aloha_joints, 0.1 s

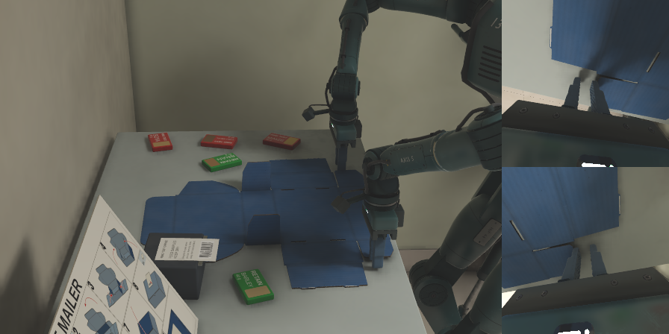R joints 93 36 -126 110 79 -61 75, 389 -171 21, -1 -7 -100, 4 -100 7, 18. L joints 91 53 -123 115 74 -62 67, 376 251 20, 1 4 -100, 2 -100 -4, 19. Torso joints 414. Base. Camera 650 1466 850, -2 -89 -45, -100 3 -1
[1.583, 0.933, -2.153, 2.003, 1.287, -1.088, 1.166, 0.18, 1.629, 0.621, -2.194, 1.918, 1.386, -1.070, 1.301, 0.17, 0.414, 0.000, 0.000, 0.000]

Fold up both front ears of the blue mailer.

[1.608, 0.939, -2.135, 2.027, 1.313, -1.113, 1.166, 0.19, 1.653, 0.625, -2.174, 1.938, 1.410, -1.089, 1.300, 0.18, 0.414, 0.000, 0.000, 0.000]
